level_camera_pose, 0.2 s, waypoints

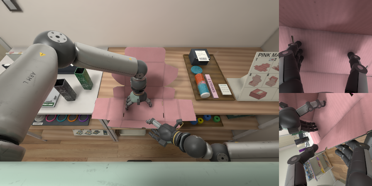R 58 623 219, -61 59 53, 44 81 -39, 46, tips 0 -29 143, 23 43 147, 0 35 146, -23 35 146. L -6 685 372, 0 100 0, 100 0 -1, 126, tips 0 73 145, 23 -72 146, 0 -71 146, -23 -72 146. Base. Head 0 56. Camera 1563, 0 83 56, 100 0 0
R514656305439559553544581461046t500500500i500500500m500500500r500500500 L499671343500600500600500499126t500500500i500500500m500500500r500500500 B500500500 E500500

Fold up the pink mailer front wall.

R516650311440560553546580460036t500502500i500488499m500496500r500497500 L498674343501600500600499499124t500499500i500503501m500502501r500503501
